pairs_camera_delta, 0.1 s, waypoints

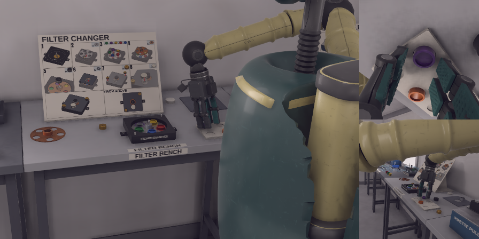R 97 4 1662, 20 95 24, 59 -31 75, 42. Base. Camera 717, 4 -91 -41

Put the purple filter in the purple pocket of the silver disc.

position x=+0 y=+0 z=+0 rotation rx=+0.1 ry=-0.1 rz=+0.1 grip=-20 | base forward=+0 left=+0 turn_left=+0.0
